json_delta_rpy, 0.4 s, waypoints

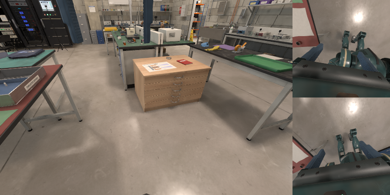R 348 60 398, 0 0 -100, 0 -100 0, 110. L 228 269 442, 0 0 -100, 0 -100 0, 110. Base. Head 0 34. Camera 118 0 425, 83 0 -57, 0 -100 0

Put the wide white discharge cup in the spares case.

{"right": {"position": {"x": -0.4, "y": 0.2, "z": 0.2}, "rotation": {"roll": 0.0, "pitch": -0.1, "yaw": 0.0}}, "left": {"position": {"x": -0.5, "y": 0.2, "z": 0.1}}, "base": {"forward": 83.4, "left": 7.4, "turn_left": 9.9}, "head": {"pan": -0.1, "tilt": 0.0}}
